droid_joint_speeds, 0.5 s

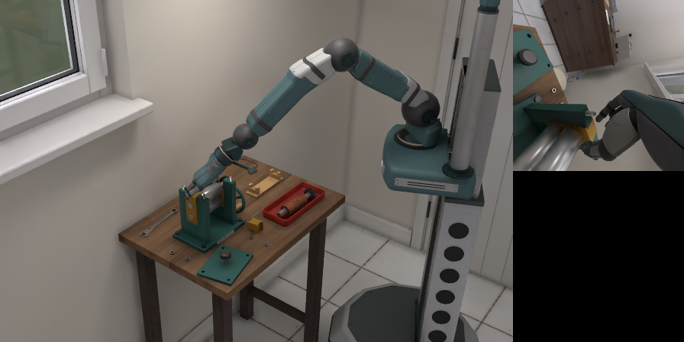R joints -27 47 88 -4 -50, 697 311 182, 52 -25 -82, 43 90 0, 26, tips 15 18 124, 15 75 125, 7 44 74. Torso joints 658. Base. Camera 168 1896 1266, 18 -84 -52, -98 -21 0

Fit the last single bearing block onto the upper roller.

[0.00, -0.49, 0.80, -0.41, -0.15, 0.73, 0.000, 0.000, 0.000, 0.000, 0.000, 0.000, 0.000, 0.000, 0.000, 0.000, 0.000, 0.000, 0.000]
